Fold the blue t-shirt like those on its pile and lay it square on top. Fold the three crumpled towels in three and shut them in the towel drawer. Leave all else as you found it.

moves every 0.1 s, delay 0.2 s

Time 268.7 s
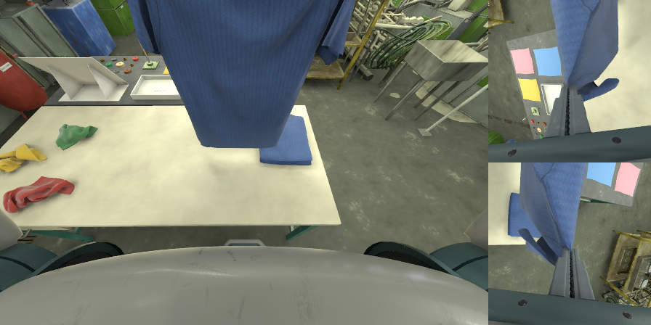C558 R548506371500588547500453588002e612487301 L447506372501588547499547412002e382487303 E500558

hold
hold
R501499499 L501499499
hold
hold
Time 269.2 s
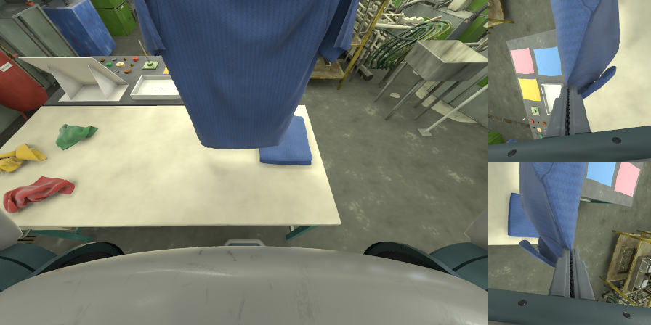C558 R548506371500588547500453588002e612487301 L447506372501588547499547412002e382487303 E500558

R501498498
hold
hold
hold
hold
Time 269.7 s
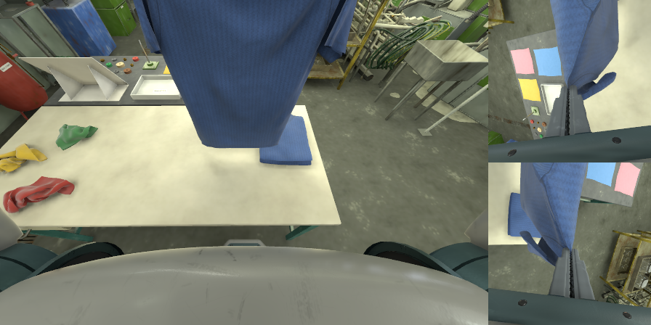C558 R548506371500588547500453588002e612487301 L447506372501588547499547412002e382487303 E500558

hold
hold
hold
hold
hold
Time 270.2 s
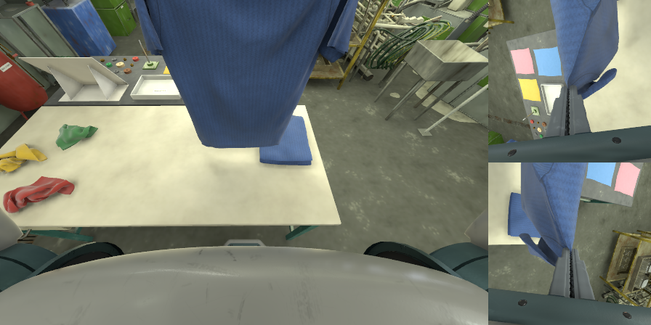C558 R548506371500588547500453588002e612487301 L447506372501588547499547412002e382487303 E500558

hold
hold
hold
hold
hold
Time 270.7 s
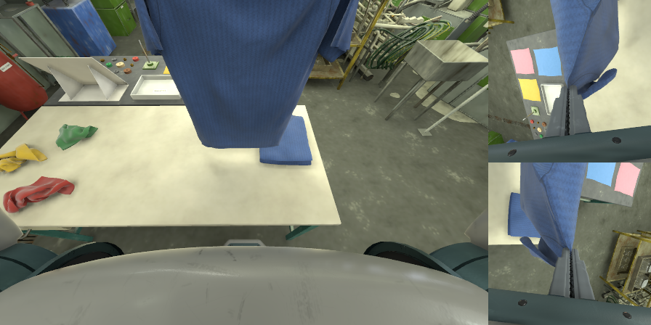C558 R548506371500588547500453588002e612487301 L447506372501588547499547412002e382487303 E500558

hold
hold
hold
hold
hold
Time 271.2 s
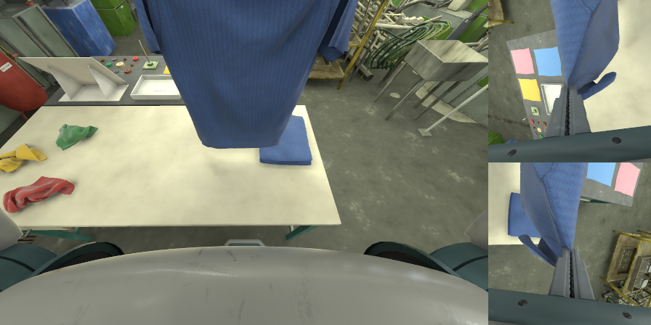C558 R548506371500588547500453588002e612487301 L447506372501588547499547412002e382487303 E500558

hold
hold
hold
hold
hold
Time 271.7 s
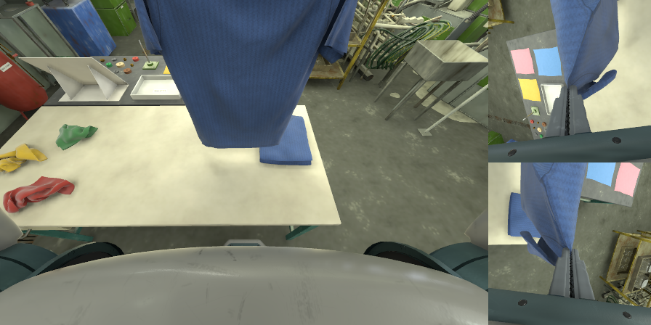C558 R548506371500588547500453588002e612487301 L447506372501588547499547412002e382487303 E500558

hold
hold
hold
hold
hold
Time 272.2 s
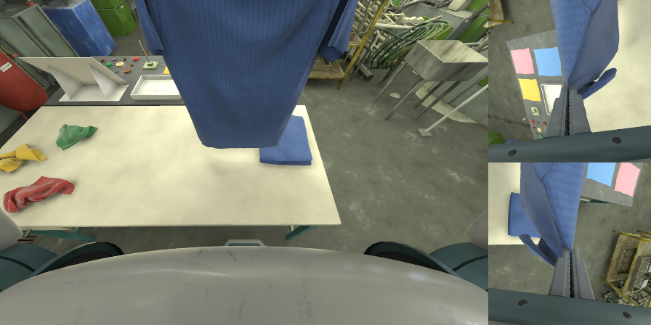C558 R548506371500588547500453588002e612487301 L447506372501588547499547412002e382487303 E500558

hold
hold
hold
hold
hold
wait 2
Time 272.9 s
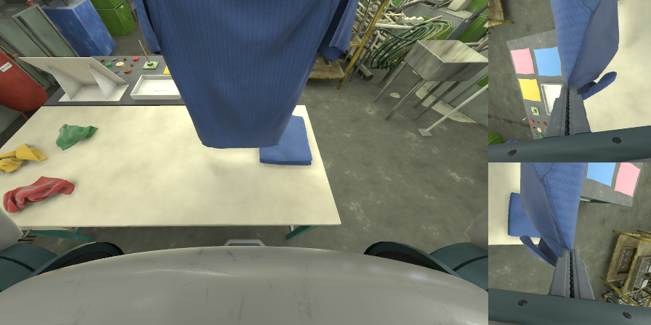C558 R548506371500588547500453588002e612487301 L447506372501588547499547412002e382487303 E500558

hold
hold
hold
hold
hold
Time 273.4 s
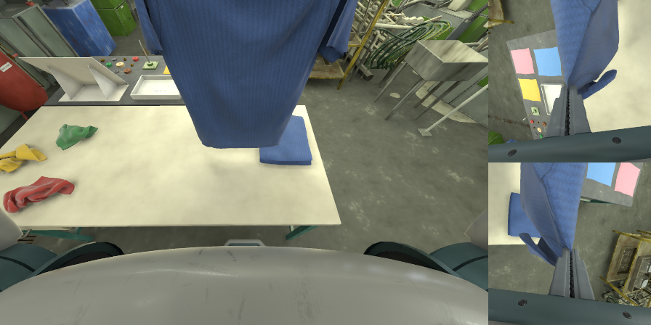C558 R548506371500588547500453588002e612487301 L447506372501588547499547412002e382487303 E500558

hold
B499502500
B498509500
B495519500
B493530499
R492497497500500499500 B490539499
R492497497 B488547500
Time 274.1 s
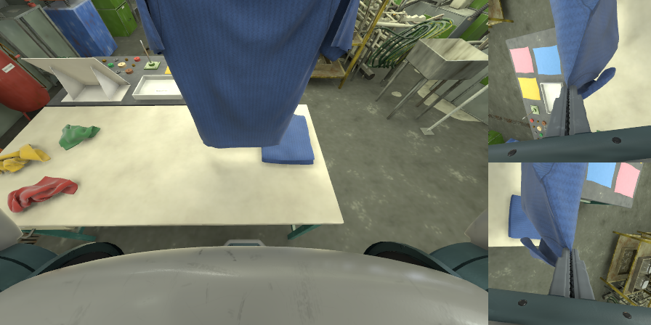C558 R548507371499588547501453588002e612487301 L447506372500588547499547412002e382487303 E500558

B487554500
B486559499
B485563499
L501499499 B484565499
B483566499
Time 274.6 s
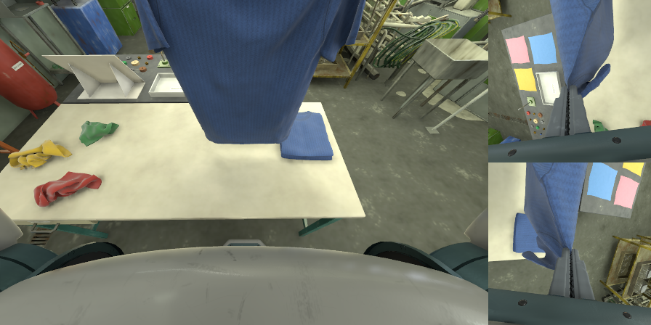C558 R548506371500588547500453588002e615487302 L447506372501588547499547412002e385487304 E500558

B483565499
B485562500
B486558500
B487553499
B489546499
